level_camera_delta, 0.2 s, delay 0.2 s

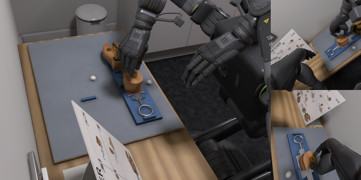R 53 611 716, -1 100 1, -45 0 -89, 13, tips 15 27 124, 15 67 126, 6 43 74, -10 40 65, -22 39 59. L 238 509 597, 0 100 0, 95 0 30, 96, tips 15 12 123, 21 -106 124, 4 -106 125, -13 -107 122, -28 -104 102. Camera 718, 6 70 71, 100 -9 0

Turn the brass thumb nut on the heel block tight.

R499504501500401499501t499500500i500500499m500500500r500500500l500500500 L500500500500500500500
